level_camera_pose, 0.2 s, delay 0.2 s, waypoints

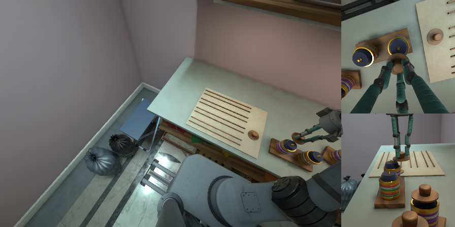R 679 638 219, -1 100 -1, -100 -1 6, 28. Base. Camera 787, 0 87 49, 100 0 0
R670659305499600499400499506028 B500500500

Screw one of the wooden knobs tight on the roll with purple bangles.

R667660302500600500400500506023 B500501500
